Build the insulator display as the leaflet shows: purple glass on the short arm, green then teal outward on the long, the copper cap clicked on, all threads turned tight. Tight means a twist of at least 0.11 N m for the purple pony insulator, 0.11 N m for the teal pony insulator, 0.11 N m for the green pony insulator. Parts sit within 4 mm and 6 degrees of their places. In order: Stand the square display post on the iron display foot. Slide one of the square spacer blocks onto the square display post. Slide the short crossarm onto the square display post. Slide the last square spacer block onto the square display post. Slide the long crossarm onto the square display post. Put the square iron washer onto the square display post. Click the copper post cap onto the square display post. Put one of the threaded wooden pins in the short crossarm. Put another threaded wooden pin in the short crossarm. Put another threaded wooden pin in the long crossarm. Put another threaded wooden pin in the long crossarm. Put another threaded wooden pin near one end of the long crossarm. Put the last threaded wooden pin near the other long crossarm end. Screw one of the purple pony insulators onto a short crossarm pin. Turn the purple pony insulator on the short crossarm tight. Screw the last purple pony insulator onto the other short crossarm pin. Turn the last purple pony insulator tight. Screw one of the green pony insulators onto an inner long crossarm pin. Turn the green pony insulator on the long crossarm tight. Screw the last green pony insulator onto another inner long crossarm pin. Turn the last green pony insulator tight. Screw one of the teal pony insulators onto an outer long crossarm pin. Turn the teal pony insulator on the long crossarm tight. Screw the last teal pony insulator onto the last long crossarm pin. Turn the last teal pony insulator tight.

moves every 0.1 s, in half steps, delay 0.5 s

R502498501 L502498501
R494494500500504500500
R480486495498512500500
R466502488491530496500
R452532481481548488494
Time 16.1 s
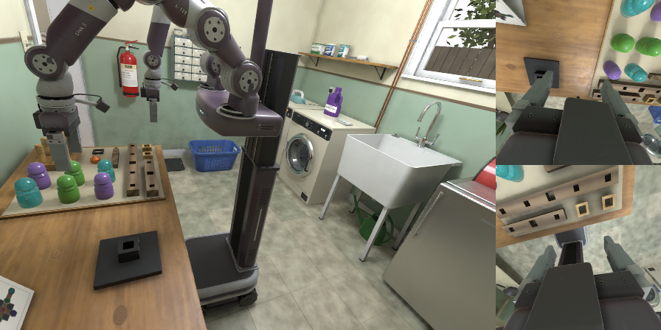C527 R409583495500600500464500593094e433461508 L396581383499600500465500594094e441475407

R446552481475556482500
R444558481477560481487
R448556482479558481500
R452554483481554480487
R456552482484552479500
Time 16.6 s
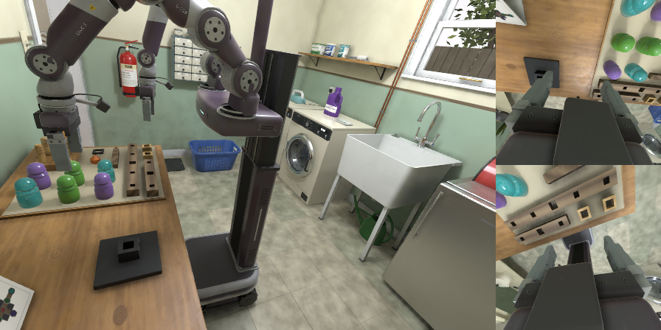C527 R400587492505599491492510599088e426464508 L397581383499600500465500594094e441475407

R457548484486550479490
R459546485486544479500
R464544486488540478494
R467540490490538478500
R468538489490536478500
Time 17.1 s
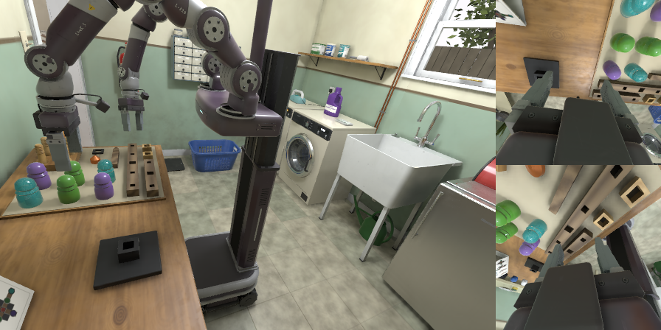C527 R387603486516594469546521586052e408483511 L397581383499600500465500594094e441475407

R470536489492532477500
R473534490493530479500
R475532492493528479500
R477530491495526479500
R484520494497518486500
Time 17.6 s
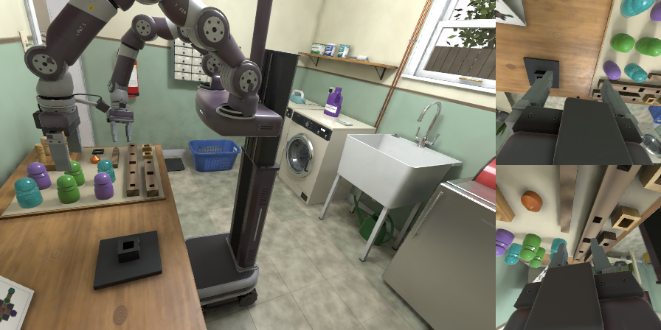C527 R377614483522586454578513561046e396501514 L396581383499600500465500594094e441475407

R495508497
R502500500500502500500
hold
hold
R502512501
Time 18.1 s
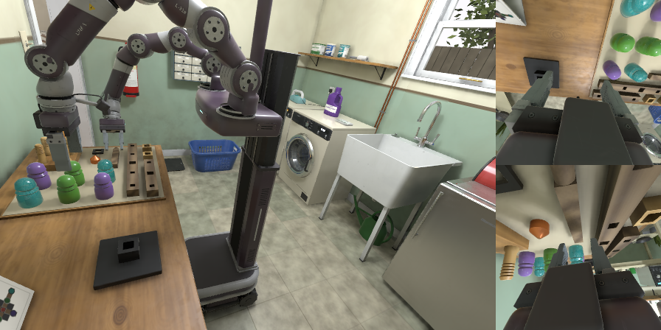C527 R370622480526580446590500543046e391516516 L396581383499600500465500594094e442475407

R505532503500502500500
R505544503
R503544503500502502500
R502528501
R504510501
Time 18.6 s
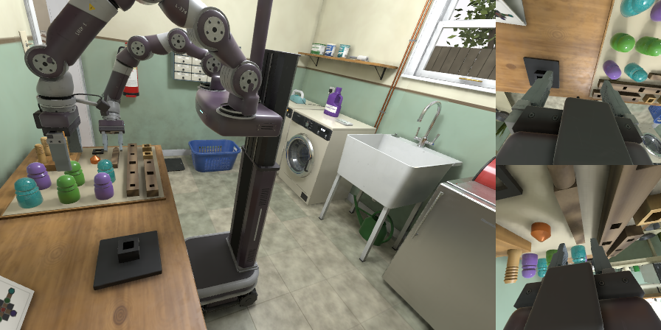C527 R370624480526580446591500542046e391518516 L396581383499600500465500594094e441475407

R502500500
hold
hold
hold
hold
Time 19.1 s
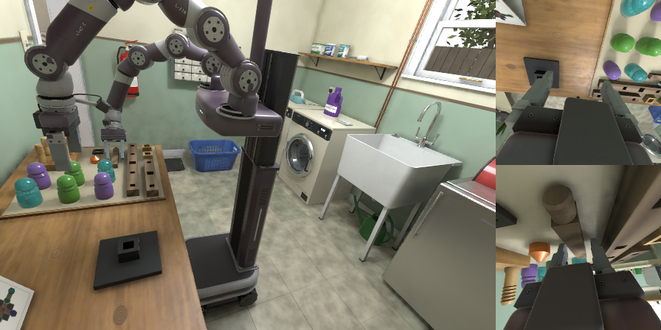C527 R371632481525580445591500541046e391526517 L396581383499600500465500594094e441475407

R502496501
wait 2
R502498501500500500460
R502498500500500500460
R502498500500500500460
hold
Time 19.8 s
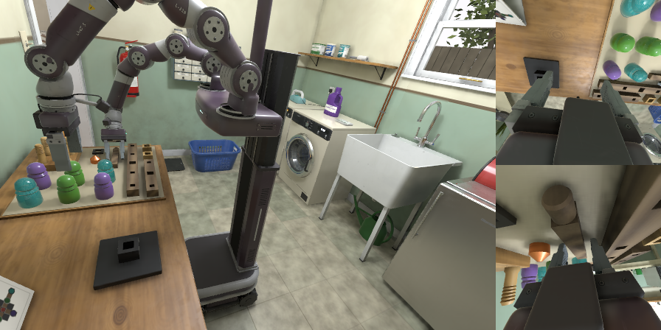C527 R371632481524580445591500541046e391525517 L396581383499600500465500594094e441475407

hold
hold
R502498501500500500477
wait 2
R502480500
R502454500
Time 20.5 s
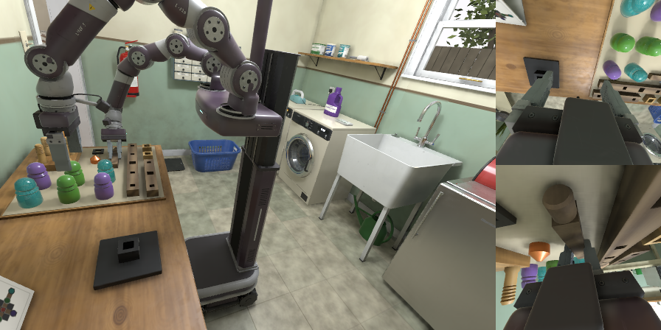C527 R371632481525580446591500541023e391526517 L396581383499600500465500594094e441475407

R502428501
R504406501
R504396501
R504398501
R502412500
R502432500
R502458500
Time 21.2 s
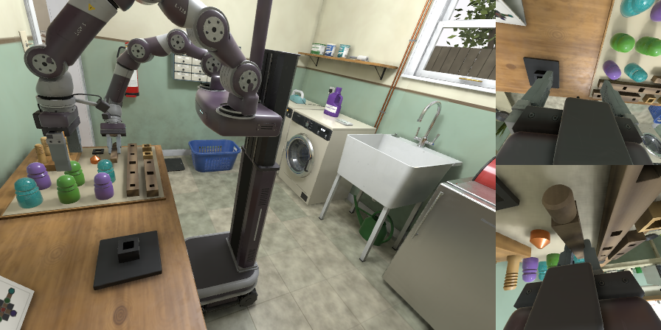C527 R371620481524580445591501541023e392511517 L396581383499600500465500594094e441475407

hold
hold
hold
B498503506
B494509519
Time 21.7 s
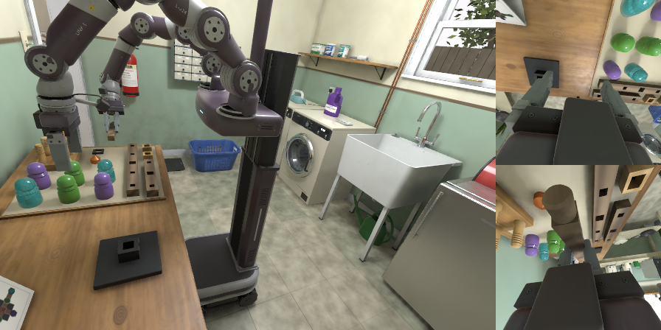C527 R371598481524580446591500541023e397494517 L396581383499600500465500594094e441475407

B489516536
B485523551
B482527559
B481528560
B483525555
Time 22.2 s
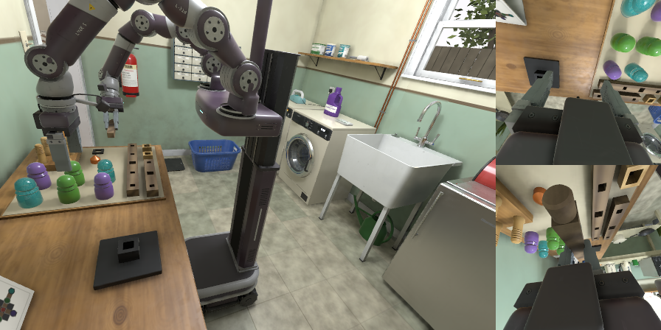C527 R372597477526580446590500543023e397494514 L400581380500600500463500593094e445475404

B487520544
B492512528
B497506513
B498507514
B496514528
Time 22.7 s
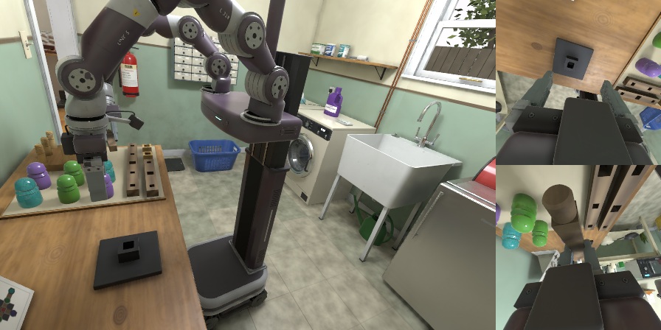C527 R393597441537580453579500562023e408494483 L440581352499600500444499583094e478475386

B493523544
B491529555
B490531560
R504496501 B490530558
B491526550
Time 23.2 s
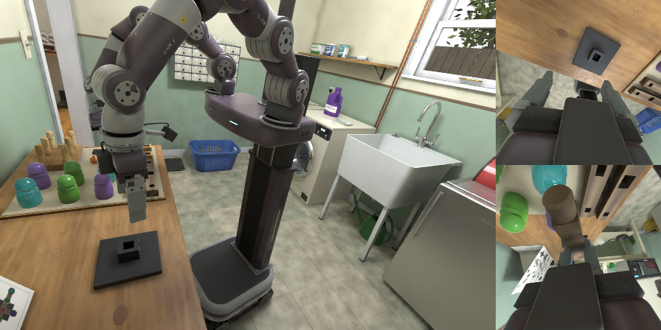C527 R400598428542580456573500568023e414494470 L456581344500600499437501577094e492475380

B494518535
B497509518
B500505511
B501511521
B500520537
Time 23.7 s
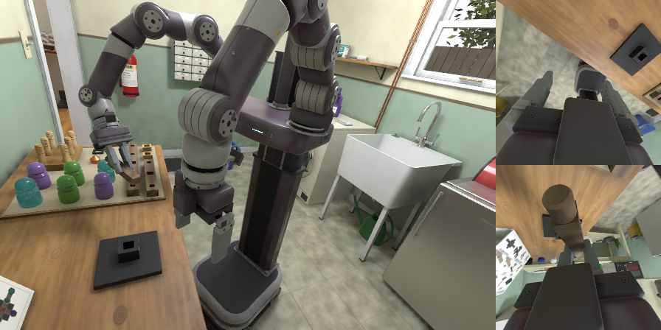C527 R427597397548581466558500581023e431494440 L498581326499600500423499564094e527475369

B499528550
B499533558
B499533560
B499529554
B500522541
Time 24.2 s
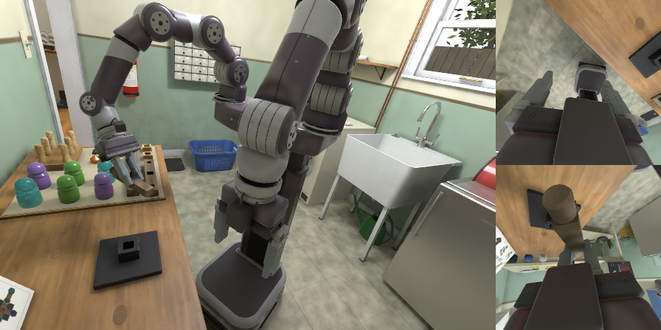C527 R440597383553580470549500587023e440494427 L518580320500600499416501555094e542475365

B500513525
hold
hold
hold
hold
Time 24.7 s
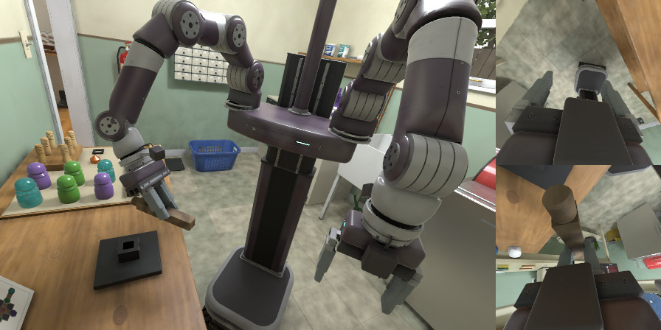C527 R475597356557581482530500595023e463494400 L564581310499600500407499537094e576475360

hold
hold
hold
hold
R491482506502498508500
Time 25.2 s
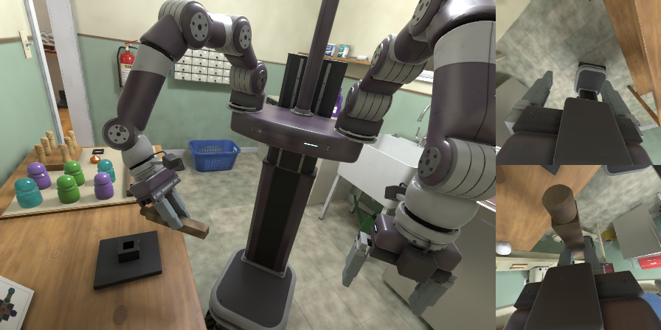C527 R476597355557580483529500596023e465494398 L566581311500600499406500535094e579475360

R482468509503496520500
R480482511508492531500
R480500511510488539500
R477508508509488543500
R475510506505488546500
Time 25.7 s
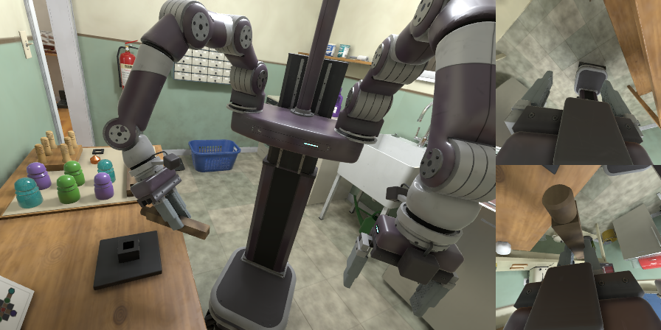C527 R476597355557581483528500596023e466492399 L567581311500600499406500535094e579475360

R473510507499486546500
R471510507495486545500
R468510506488484542500
R468512504481482540500
R469514501472480536500
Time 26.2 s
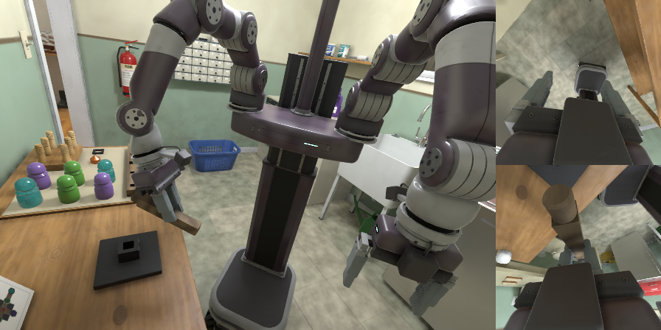C527 R469595357528596492519502598023e474483399 L567581311500600499406500535094e579475360

R473512499466478529500
R473512501466478527500
R469512501470480528500
R470512503481484538500
R472510505493490545500
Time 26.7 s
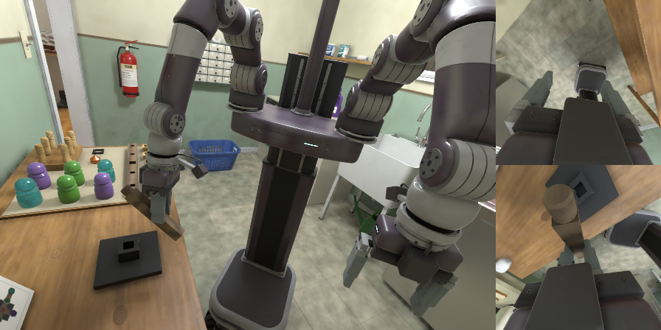C527 R461598358492598481500519598023e479481400 L567581311499600500406500535094e579475360

R475510508501494547500
R476510510507496546500
R478508510509496543500
R480508509512498538500
R482506511513500536500
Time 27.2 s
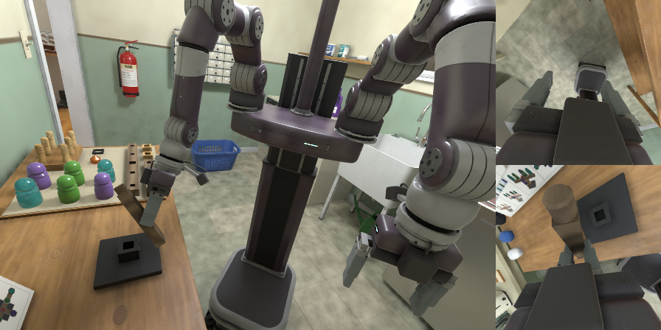C527 R454602357472584454473539588023e479487400 L567581311500600499406500535094e579475360

R484506510515502533500
R487504507514502530500
R490504509512502524500
R493502506508502515500
hold
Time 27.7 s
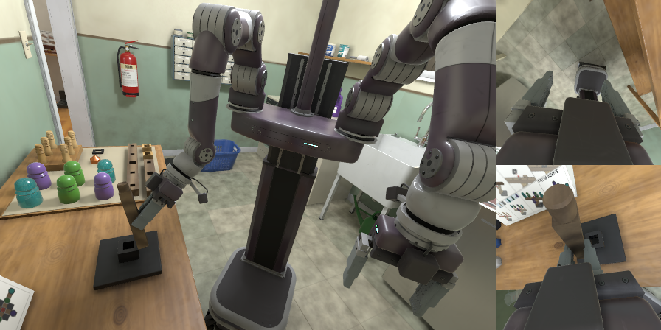C527 R446605359440569459457516589023e485496393 L567581311500600499406500535094e579475360

hold
hold
R492498502500500502500
R484500502
R482504502
